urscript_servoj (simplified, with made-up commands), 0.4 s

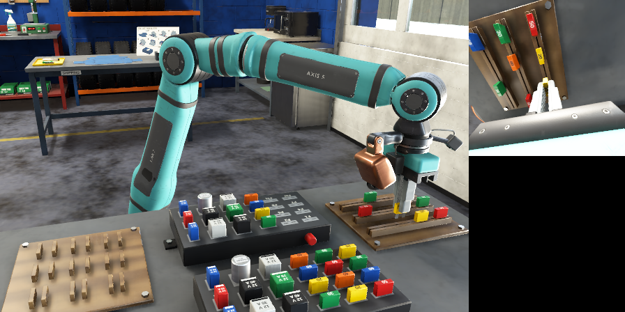R joints -43 15 82 0 82 129, 610 514 60, 0 0 -100, 100 7 0, 8. Camera 1283 1 460, -91 22 -36, 23 97 0
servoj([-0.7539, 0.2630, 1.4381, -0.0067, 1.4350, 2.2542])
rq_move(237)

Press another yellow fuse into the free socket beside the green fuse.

servoj([-0.6664, 0.1444, 1.5344, -0.0058, 1.4573, 2.1667])
rq_move(255)
